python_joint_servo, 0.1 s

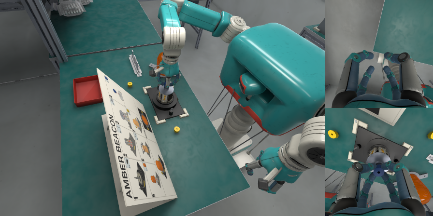R joints 102 56 -72 104 -76 93 7, 463 -167 877, 0 0 -100, -46 -89 0, 20, tips 0 -17 122, 16 0 122, 0 16 123, -16 0 123. L joints 94 80 -57 117 -68 103 27, 400 289 931, -1 1 -100, 81 -58 -1, 36, tips 0 25 123, 25 0 123, 0 -25 123, -25 0 123. Torso joints 258. Camera 733 271 1398, -30 -51 -81, -90 42 7
right.servo_j([1.773, 0.986, -1.262, 1.807, -1.323, 1.626, 0.126])
right.gripper.move(0.020)
right.move_thumb(0.000, -0.017, 0.122)
right.move_index(0.016, 0.000, 0.122)
right.move_middle(0.000, 0.016, 0.123)
right.move_ring(-0.016, 0.000, 0.123)
left.servo_j([1.637, 1.390, -0.989, 2.040, -1.187, 1.797, 0.470])
left.gripper.move(0.036)
left.move_thumb(0.000, 0.025, 0.123)
left.move_index(0.025, 0.000, 0.123)
left.move_middle(0.000, -0.025, 0.123)
left.move_ring(-0.025, 0.000, 0.123)
torso.move(0.258)

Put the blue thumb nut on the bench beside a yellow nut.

right.servo_j([1.751, 0.979, -1.232, 1.807, -1.336, 1.643, -0.383])
right.gripper.move(0.005)
right.move_thumb(0.000, -0.013, 0.120)
right.move_index(0.011, 0.000, 0.120)
right.move_middle(0.000, 0.009, 0.119)
right.move_ring(-0.010, 0.000, 0.120)
left.servo_j([1.634, 1.391, -0.990, 2.041, -1.188, 1.796, 0.470])
